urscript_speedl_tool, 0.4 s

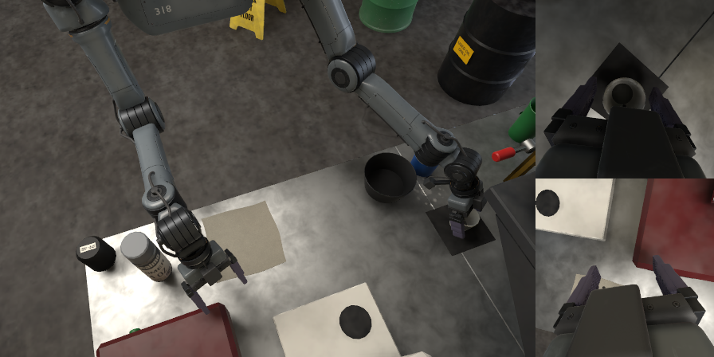R -127 860 190, 32 87 -39, -78 0 -63, 94. L 524 972 406, 35 88 -31, -65 0 -76, 94. Base. Camera 1016, -3 87 49, 100 3 0

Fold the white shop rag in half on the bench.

speedl(in_tool([-0.013, -0.008, -0.010, -0.08, -0.07, -0.07]), a=5) # right
rq_move(62) # right
speedl(in_tool([-0.008, 0.007, -0.083, 0.00, -0.01, 0.00]), a=5) # left
rq_move(0) # left
set_base([0.000, 0.000, 0.000])
